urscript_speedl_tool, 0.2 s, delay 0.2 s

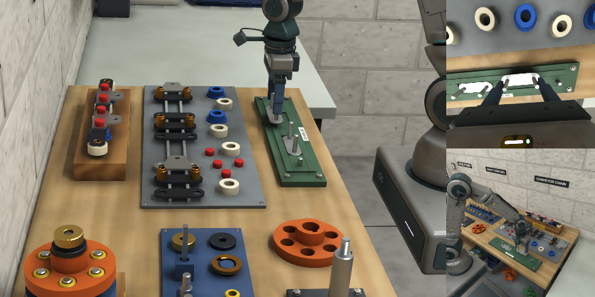R 147 642 1542, 1 100 0, -8 0 100, 72. Base. Camera 698, 2 44 90, 100 -5 0

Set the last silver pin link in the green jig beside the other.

speedl(in_tool([-0.048, 0.001, 0.015, 0.05, 0.17, 0.00]), a=5)
rq_move(110)
set_base([0.000, 0.000, 0.00])
